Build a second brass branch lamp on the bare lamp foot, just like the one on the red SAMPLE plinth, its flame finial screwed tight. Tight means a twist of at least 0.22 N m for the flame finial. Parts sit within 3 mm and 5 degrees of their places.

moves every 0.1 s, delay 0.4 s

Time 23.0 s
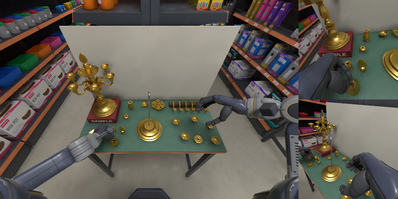C547 R549593317447585495462482591049t515515624i521579626m504579625r488580622l473582609e600610244 L445647326535593513537499407000t516459620i518450620m506456567r491460559l479460554e376594245 E500547

L500500498t500494500i500505500
Lt500494500i500505500
Lt500499500
L500503495501497499500t500513500i499490500
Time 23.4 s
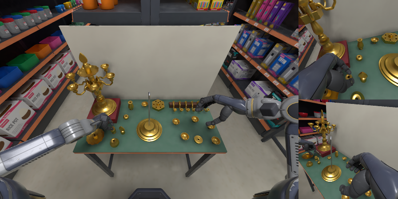C547 R549593316447585494462482591049t515515624i521579626m504579625r488580622l473582609e600610244 L445639333537593507521498402003t515466624i516439625m506457574r490460566l479461559e371580253 E500547

L499507489502492497500t500522500i499481500
L498510485502489495500t500528500i499475500
L499511484502489495500t500527500i500474500
L499510486502490496500
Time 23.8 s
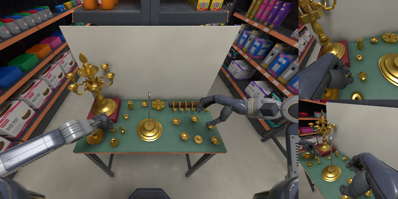C547 R549593316447585495462482591049t515515624i521579626m504579625r488580622l473582609e601610244 L445639333537592507521499402000t515459625i516444626m506456575r490460566l479461560e371580254 E500547

L500509488501491497500
L501508487501492498500
L502507485501493500500e508509486
L502509488500495500500e501501497
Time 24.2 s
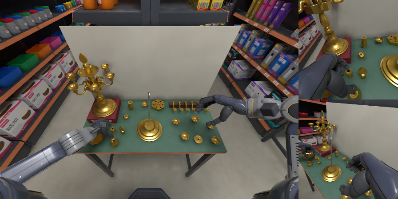C547 R549593316447585495462482591049t515515624i521579626m504579625r488580622l473582609e601610244 L445643328541590515535500406035t515488625i515418626m506456575r490460566l479461560e375591242 E500547

L501515494e497497505
L500513498e496495508
L500505499500500500500e495494508
Le497495505
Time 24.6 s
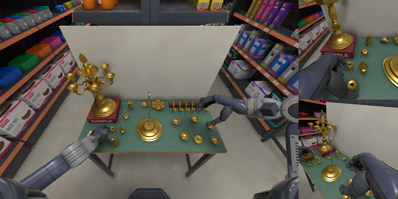C547 R549593317447585494462482591049t515515624i521579626m504579625r488580622l473582609e601610244 L445647323542588522547500412049t515497625i515409626m506456575r490460566l479461560e380598232 E500547

hold
hold
hold
hold
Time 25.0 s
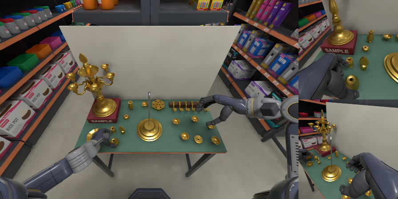C547 R549593317447585494462482591049t515515624i521579626m504579625r488580622l473582609e601610244 L445651322541588523548500412049t515497625i515409626m506456575r490460566l479461560e378596235 E500547

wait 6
L500507499t500497500i500504500
L501515499
L501518499t500497500e502505504
L500519499t500497500i500504500e499500509
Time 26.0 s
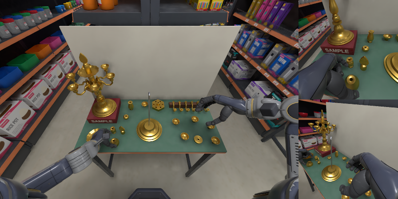C547 R549593316447585495462482591049t515515624i521579626m504579625r488580622l473582609e600610244 L445651322541588523548500412049t515497625i515409626m506456575r490460566l479461560e378596235 E500547

L499516499t500497500e500500507
L500511499t500497500i500504500e502503502
Lt500497500i500504500e502503500
Lt500497500i500504500
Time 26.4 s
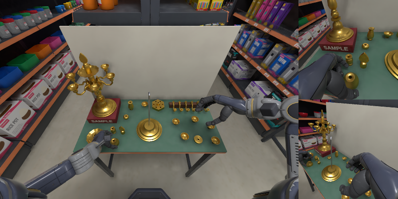C547 R549593317447585495462482591049t515515624i521579626m504579625r488580622l473582609e601610244 L446657322541588523548500412045t515495625i515413626m506456575r490460566l479461560e379598235 E500547

Li500504500
L500500499t500497500i500505500
Lt500497500i500505500
Lt500497500i500505500
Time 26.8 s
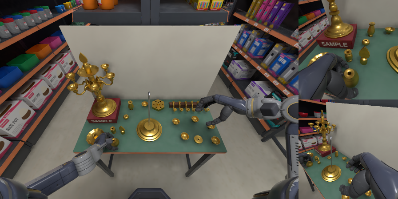C547 R549593316447585494462482591049t515515624i521579626m504579625r488580622l473582609e601610244 L446662321541588523548500412040t515492625i515417626m506456575r490460566l479461560e379598237 E500547

Lt500496500i500500499
Lt500496500
Lt500496500
Lt500500499
Lt500489498i501512499m500500498r500500499l500499499
Lt501477496i502524496m500500497r500500497l501500497
Lt502469493i504531492m500500497
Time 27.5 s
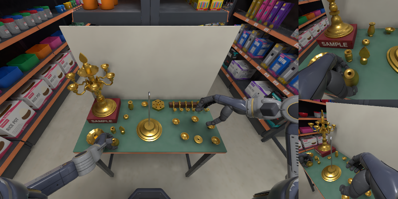C547 R549593316447585495462482591049t515515624i521579626m504579625r488580622l473582609e601610244 L446662321541588523548500412032t516486625i515421625m506456575r490460566l479461560e379598236 E500547

L500499499m500500497r500500497l501500497
Lt502467492i504532491m500500497r500500497l501500497
Lm500500497
Lm500500497r500500497l500500498
L500497499t503468491m500500497r500499497l500500498
L500488499
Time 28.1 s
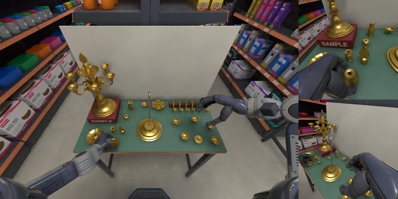C547 R549593316447585495462482591049t515515624i521579626m504579625r488580622l473582609e601610244 L445662321541588523548500413029t516484624i517424625m506456571r490460563l479461557e379598236 E500547

L500478500m500500497r500499498l500499498
L499472503500504500500
L498470505500509500500
L499473510500515500500t506469492m500499498r500499499l500499499e480456526
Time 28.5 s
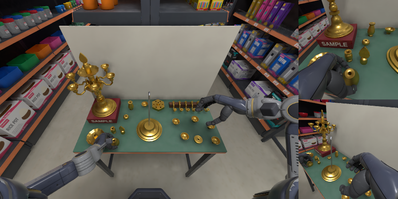C547 R549593316447585495462482591049t515515624i521579626m504579625r488580622l473582609e601610244 L446662321541588522548500412028t515484625i518424626m506456567r490460559l479461554e379598236 E500547

L501476515499518499500e481446536
L504476518500517499500e489447540
L508472518500513500500t506468491i501531490r500499499l500499499e496451539
L516463519500509500500e501451540
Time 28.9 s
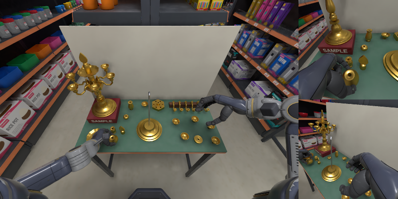C547 R549593316447585495462482591049t515515624i521579626m504579625r488580622l473582609e601610244 L445651323542588520543500410027t514483624i518424626m506456565r490459557l478460552e374590240 E500547

Re500500501 L523454521500505499500e508451542
L529448520500503499500e514450540
L532445518
L534444514501501500500e517474527
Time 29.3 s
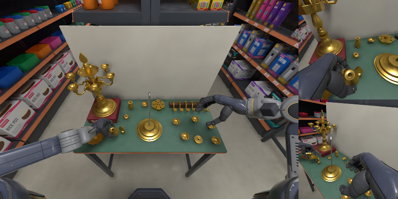C547 R549593316447585494462482591049t515515624i521579626m504579625r488580622l473582609e601610244 L447641330546588508520498402028t515483624i517425626m506455563r490458557l478459551e369568256 E500547

L535445509t502468491r499499500e513493522
L535444503500498500500e513505525
L534443498500496500500e517506529
L532446491500495500500t501468491e520502530
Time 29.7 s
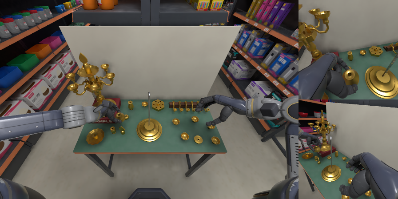C547 R549593316447585495462482591049t515515624i521579626m504579625r488580622l473582609e600610243 L459619339547588505514498401028t518483625i514425625m506455563r490458556l478458551e375546273 E500547

L529450487501494500500e524496530
L523460486501495500500e522495525
L515471488501496499500
L507484493
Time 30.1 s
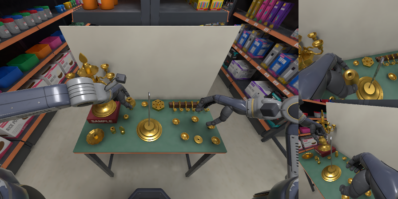C547 R549593316447585495462482591049t515515624i521579626m504579625r488580622l473582609e601610244 L475595341546588506516498401028t518483625i514425625m506455563r490457556l478458551e381545284 E500547

L501494497500499500500
hold
Lt501468491
hold
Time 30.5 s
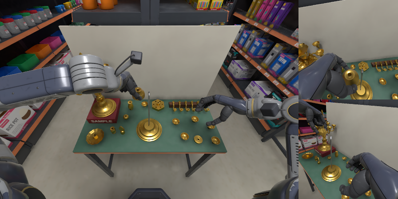C547 R549593316447584494462482591049t515515624i521579626m504579625r488580622l473582609e600610244 L485578335546588510524499403028t517483625i514425625m506455563r489457556l478458551e390542294 E500547

hold
L508500507499500499500
L517502515498500499500
L519503516498500500500
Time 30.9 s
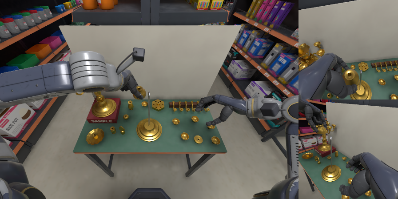C547 R549593316447585494462482591049t515515624i521579626m504579625r488580622l473582609e600610244 L486577335546588511525499403028t516483624i514425625m506455563r489457556l478458551e391541295 E500547

L517502514499500500500
L512501509499500499500
L506502504e507501505
L502504501e503500502
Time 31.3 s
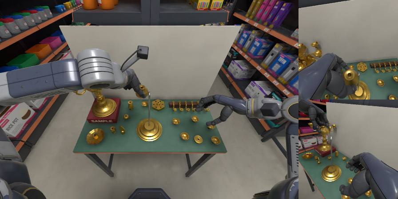C547 R549593316447585495462482591049t515515624i521579626m504579625r488580622l473582609e601610244 L489577338546588509525497403028t515483624i514425625m506455563r489457556l478458551e395542299 E500547

L500506500e501502501
L499507499e500505501
L499507499e500505501
L498505500e500502500
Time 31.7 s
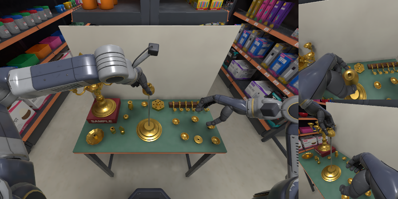C547 R549593316447585494462482591049t515515624i521579626m504579625r488580622l473582609e600610243 L495579343547588507525495403028t515483624i514425625m506455563r489457556l478458551e400543303 E500547

hold
hold
L499509500
L499521500
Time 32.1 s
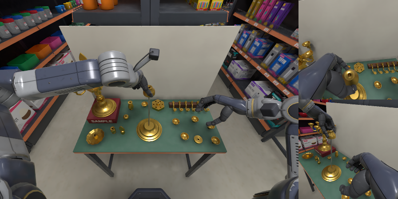C547 R549593316447585495462482591049t515515624i521579626m504579625r488580622l473582609e600610244 L495583343547588507525495403028t515483624i514425625m506455563r489457556l478458551e400544304 E500547

L498534500e500518502
L498544500e500523502
L498550500e501525502
Re500500501 L499552500e501528502
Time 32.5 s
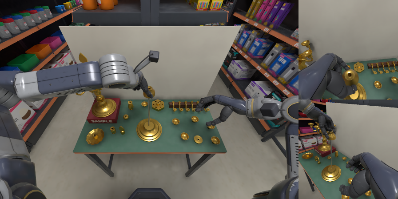C547 R549593316447585495462482591049t515515624i521579626m504579625r488580622l473582609e600610244 L495585343547588507525495403028t515483624i514425625m506455563r489457556l478458551e400545304 E500547

L499552500e503531501
L498552499e503533499
L498552499e504532498
L499552500e505532497
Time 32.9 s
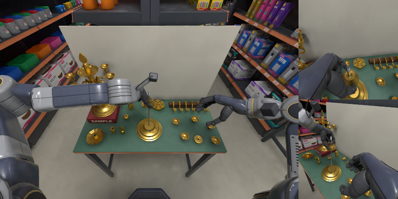C547 R549593316447585495462482591049t515515624i521579626m504579625r488580622l473582609e600610244 L495604343547588507524495403028t515484624i514425625m506455563r489457556l478458551e400555305 E500547

L499548500e506530496
L498543500e505527495
L498532499e504519496
L499521499
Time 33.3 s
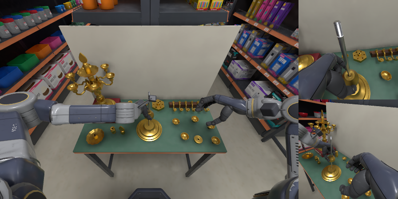C547 R549593316447585495462482591049t515515624i521579626m504579625r488580622l473582609e600610244 L495628343547588507524495403028t515484624i514425625m506455563r489457556l478458551e401569304 E500547

L499509500
hold
hold
L499500500
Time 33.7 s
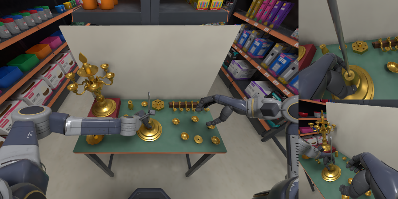C547 R549593316447585495462482591049t515515624i521579626m504579625r488580622l473582609e600610244 L495647343547588507524495403028t515484624i514425625m506455563r489457556l478458551e403580302 E500547

Lt501468491
Rt500497501i499504501m500496498r500499500
Rt500489501i498513501m500482489r500485494l501493500
Rt500480500i496521499m501470471r501466477l503475492
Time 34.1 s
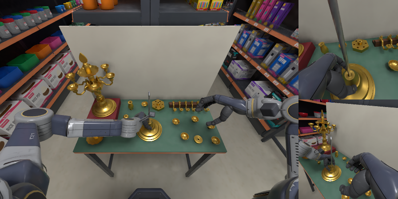C547 R549593316447585495462482591049t515515624i521579626m504579625r488580622l473582609e600610244 L495650343547588507524495403028t516484624i514425625m506455563r489457556l478458551e403582302 E500547

Rt500478498i495520497m502470458r502464458l506460473
Rt500483498i496514497m502485465r504479455l505466456
Rm501495479l504484461
Rm500499491r500499489l500499479
Rm500499496r500499494l501501492
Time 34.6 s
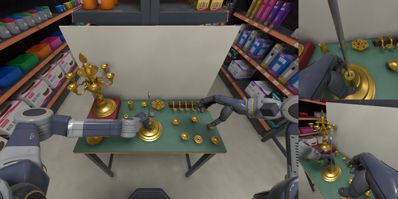C547 R549593316447585495462482591057t515505625i519592627m504560612r486562614l474571609e600610244 L495649343547588507524495403028t516484624i514425625m506455563r489457556l478458551e403582302 E500547

L499498499500500500500
Rr500500497l501500498
Rl500500499
hold
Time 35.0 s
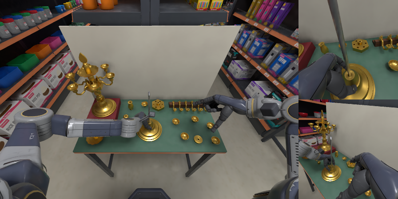C547 R549593316447585495462482591072t515488623i515606623m506544576r490541570l478539563e600610244 L495649343547588507524495403028t516484624i514425625m506455563r489457556l478458551e403582302 E500547

hold
hold
hold
hold
hold
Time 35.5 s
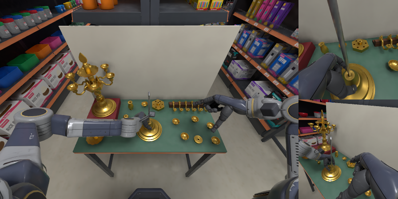C547 R549593316447585495462482591072t515488623i515606623m506544574r490540566l479539560e600610244 L495649343547588507524494403028t515484624i514425625m506455563r489457556l478458551e403582302 E500547

Le498510494
L499498499501500500500e496526485
Le497535478
Le500537476
Le503536475
Le507535474
Le510534473
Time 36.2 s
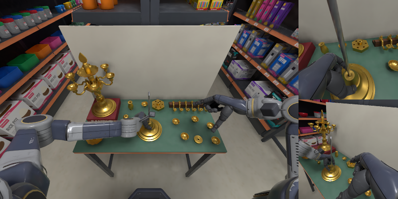C547 R549593316447584495462482591072t515488623i515606623m506544574r490540566l479539560e600610244 L495649343547588507524495403028t515483624i514425625m506455563r489457556l478458551e402587299 E500547

Le513533472
Le516531472
Le519528473
Le521525473
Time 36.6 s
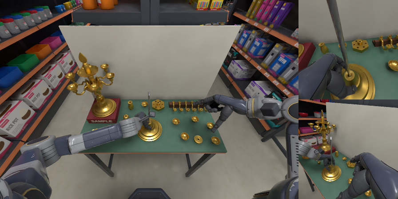C547 R549593316447585495462482591072t515488623i515606623m506544574r490540566l479539560e600610244 L495649343547588507524495403028t515483624i514425625m506455563r489457556l478458551e403603288 E500547

Le523523474
Le525521475
R499500499t500503501i500497501 L499499499t501474494i504526493e524517478
R503509501499499499500t500511502i500488502 L499500500t500490499i501510499e515509487
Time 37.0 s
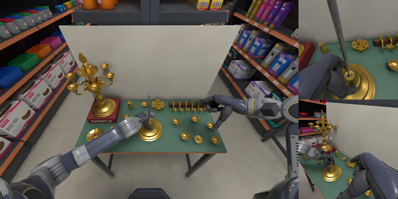C547 R549593316447585495462482591072t515488623i515606623m506544574r490540566l479539560e600610244 L495649343547588507524495403028t515483624i514425625m506455563r489457556l478458551e409617275 E500547

R507522503498499498500t500511501 L499501500t500501500i500499500
R511536505497498498500t500513500i500488500 L499501500t500502500i499498500
R516547507497497497500t500505501i500495501 L498501499t500502500i500497500
R518553509496497496500t500501500i500499500e487511491 L492499497t500503500i500496500
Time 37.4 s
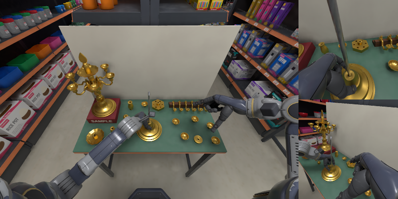C547 R549593316447585494462482591070t515489623i515604624m506544574r490540566l479539560e600610244 L495649343547588507524494403028t515484624i515425625m506455563r489457556l478458551e420626264 E500547

R520555509496497495500t500505500i500496500e491507494 L484496494t499508500i500490500m500501505r500500503l500501501
R520556508496497495500t501517499i501484499m500500498r500500498l500500498e493506497 L478493492501501500500t500507500i500492500m500500506r500501504l501502505
R519556508496497496500t500499500i500500499m500499500r499500500l500500499e494505500 L474490491501502500500t500504500m500500506r500502507l501502504
R516553507497497496500t500497500i500504500m500500501r500500501l500500501e496503502 L470482490501506499500t501500500m500500506r500501504l501501506
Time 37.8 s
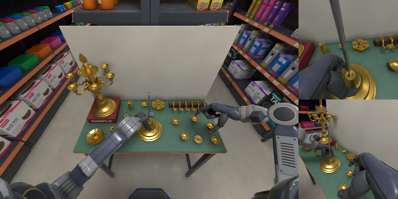C547 R555611319450586488458488590051t515502625i515591626m506544574r490540566l479539560e594616241 L494650343547588507524495403034t515488625i514423626m506455563r489457556l478458551e421627263 E500547

R513549506497498496500m500500501r500500501l500500501e496502503 L468472488502511498500t500498500m500501505r500500503
R507541503e495504502 L464462487502515498500m500501504r500500502l500500504
R502531501 L462455486503518497500r500500502l500500502
R500517499500500499500 L461452485503520497500
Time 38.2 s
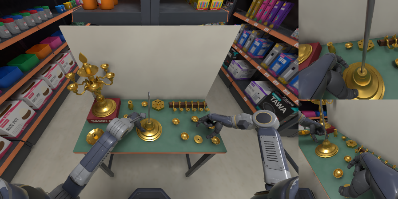C547 R564636323456587480453496588040t515509625i515584625m506543574r490540565l479539559e591619239 L484646340547588507522496403044t515494625i514414626m506456569r490459562l478460555e420629254 E500547

L462451484504520497500r500501501
L463450482505519497500
L465450479506518497500r500501501
L467451477507516498500
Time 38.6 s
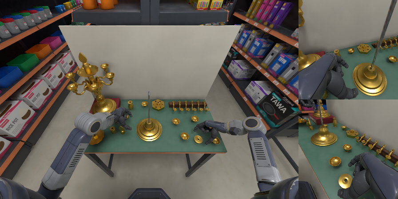C547 R567653324458588477452500588047t515505625i515589626m506544574r490540566l478539560e588620240 L469629335551586499499500400042t515492625i515414626m506457574r490459564l478461559e409624250 E500547

L469454476508514499500
L476462479507511499500
L483472484505508499500
R500500500 L491484491
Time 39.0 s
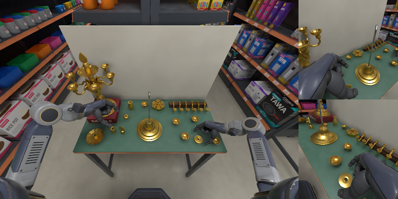C547 R568653324459588477452500588047t515505625i515589626m506544574r490540566l478539560e588620240 L453607327553584492472509404042t515492625i515414626m506457574r490460565l478461559e394615249 E500547

hold
L500499499500500500500
hold
R500500499t500501500i500498500
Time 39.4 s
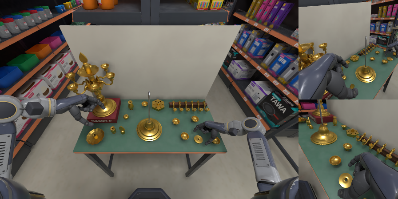C547 R568653324459588477452500588047t515505625i515589626m506544574r490540566l478539560e588620240 L443593319552585493459518411042t515492625i515414626m506457574r490460566l478461559e388609247 E500547

R500509500t500503500i500496500
R500519501501499500500i500496500
R499520501t500503500i500496500
R500516501t500503500i500496500
R500510500i500496500
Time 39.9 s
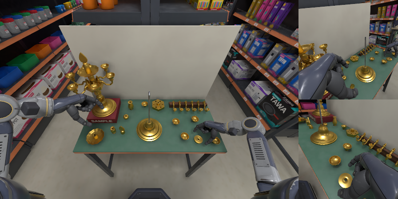C547 R568653324459588477452500588047t515505625i515589626m506544574r490540566l478539560e588620240 L443592319553585493459518411042t515492625i515414626m506457574r490460566l478461559e387608247 E500547

R500503499t500503500i500496500
Ri500495500
Rt499503500i500495500
Rt499503500i500495500
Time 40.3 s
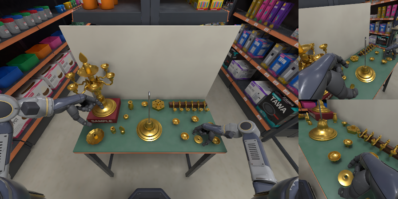C547 R567661325459588477451500587041t515508625i515584626m506544574r490540566l478539560e586622241 L443592319553585493459518411042t515492625i515414626m506457574r490460566l478461559e387608247 E500547

Rt499504500i500495500
Ri500495500
Ri500499500
Rt499504500
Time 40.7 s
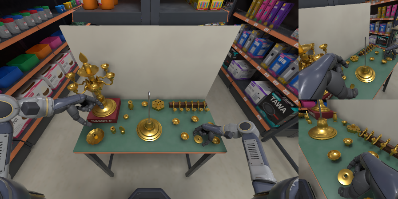C547 R568662325459588477451500587037t516509625i515578626m506544574r490540566l478539560e586622241 L443593319553585493459518411042t515492625i515414626m506457574r490460566l478461559e387608247 E500547

Rt499505500
hold
Rt499505500
Rt499505500
Rt499505500
hold
Rt499505500
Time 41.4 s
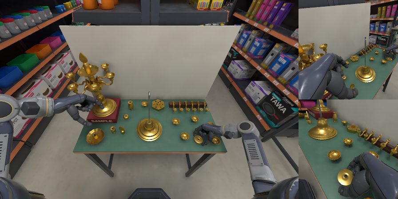C547 R568662325459588477451500587033t516512625i515575626m506543574r490540566l478539560e586622241 L443592319553585493459518411042t515492625i515414626m506457574r490460566l478461559e387608247 E500547

Rt498506500
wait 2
Rt498506499
hold
Rt498504499i500496499
Rt499511498i501488498m500500498r500500498l501500498
Rt500518497i502481496m500500497r500500497
R499499499t500522496i502480496m500500497r500500497l501500497
R499491499t500523495m500500497r500500497
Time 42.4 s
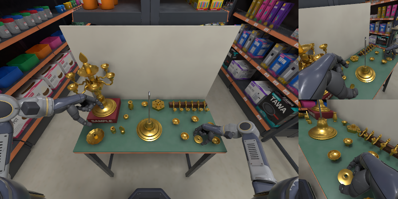C547 R568662325459588477451500587029t517516625i515575625m506543574r490540566l478539560e586622241 L443592319553585493459518411042t515492625i515414626m506457574r490460566l478461559e387608247 E500547

R499479499i502481495m500500497r500500497l501500497
R496467501t502521496i502480495m500500497r500500497e509493501
R489459503i502479495m500500497r500500497l500500498e511492504
R477455506m500500497r500500497l500500498e511492510
R466452510e511492517
